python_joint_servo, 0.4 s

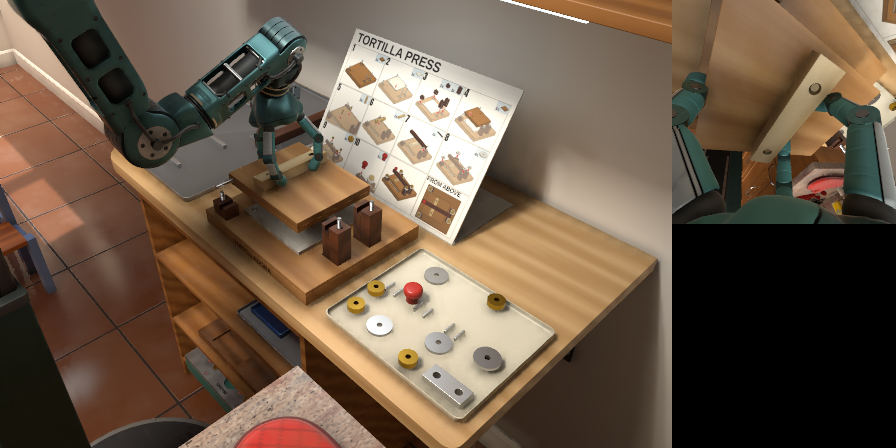R joints 9 11 103 26 -113 96, 454 -52 117, -2 -29 -96, -8 -95 29, 100, tips 0 -92 146, 36 21 152, -36 21 152. Torso joints 839. Base. Camera -172 -780 723, 57 55 -61, 69 -72 -1
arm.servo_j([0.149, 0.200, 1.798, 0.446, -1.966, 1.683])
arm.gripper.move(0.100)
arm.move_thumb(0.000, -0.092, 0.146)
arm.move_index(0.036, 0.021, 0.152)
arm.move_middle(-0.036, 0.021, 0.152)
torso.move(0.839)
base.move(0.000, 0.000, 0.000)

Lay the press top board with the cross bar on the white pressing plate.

arm.servo_j([0.152, 0.201, 1.806, 0.441, -1.974, 1.681])
arm.gripper.move(0.085)
arm.move_thumb(0.000, -0.039, 0.153)
arm.move_index(0.006, 0.003, 0.139)
arm.move_middle(-0.006, 0.003, 0.139)
